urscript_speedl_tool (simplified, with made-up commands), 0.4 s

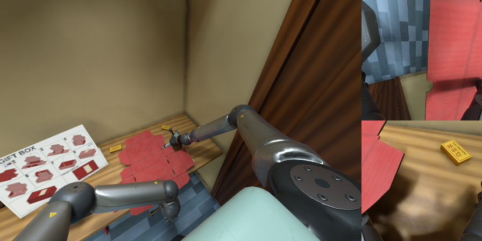R -94 743 611, -55 67 49, 65 -3 76, 126, tips 0 -103 125, 23 102 129, 0 102 129, -23 102 129. L -89 791 234, -21 90 37, -43 -43 80, 126, tips 0 102 125, 23 -102 128, 0 -102 128, -23 -102 128. Base. Camera 1549, 0 66 75, 100 0 0

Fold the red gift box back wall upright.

right: speedl(in_tool([-0.002, 0.000, -0.002, 0.00, 0.00, 0.00]), a=5)
right: rq_move(0)
right: set_thumb([0.000, 0.000, 0.000])
right: set_index([0.000, 0.000, 0.000])
right: set_middle([0.000, 0.000, 0.000])
right: set_ring([0.000, 0.000, 0.000])
left: speedl(in_tool([-0.025, -0.018, 0.071, 0.00, 0.00, 0.00]), a=5)
left: rq_move(0)
left: set_thumb([0.000, 0.000, 0.000])
left: set_index([0.000, 0.000, 0.000])
left: set_middle([0.000, 0.000, 0.000])
left: set_ring([0.000, 0.000, 0.000])
set_base([0.000, 0.000, 0.000])
